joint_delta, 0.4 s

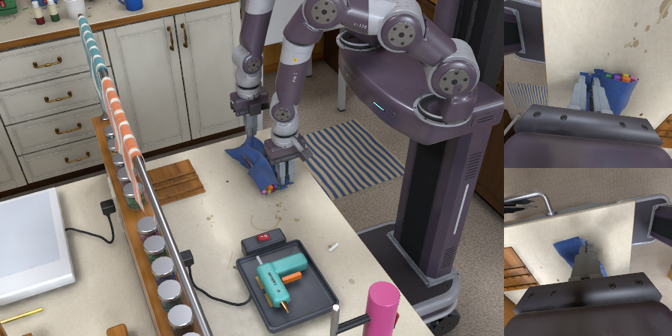R joints -5 29 33 101 -1 17 -85, 408 -159 859, 1 -1 -100, -100 -2 -1, 2. L joints -28 50 12 107 -1 11 -60, 381 16 814, 0 0 -100, 100 1 0, 13. Torso joints 726. Base. Camera 823 1033 1780, -25 -72 -64, -93 36 -4

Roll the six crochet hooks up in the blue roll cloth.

R500500500500500500500502 L502505499495508503490496 B500500500
